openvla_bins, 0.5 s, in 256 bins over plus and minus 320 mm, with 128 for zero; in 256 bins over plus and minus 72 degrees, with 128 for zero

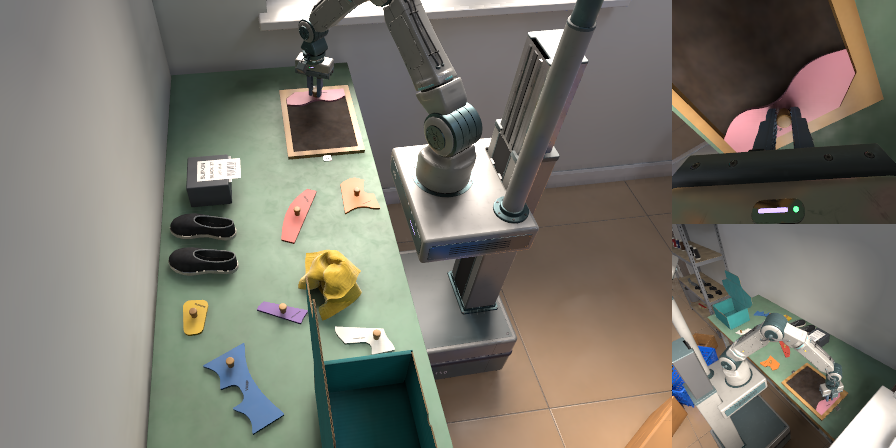R -66 -422 1799, -1 65 76, -95 -24 20, 17. Base. Camera 1936, 1 -64 -77

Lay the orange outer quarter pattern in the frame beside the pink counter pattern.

128 126 125 128 128 128 67 128 128 128
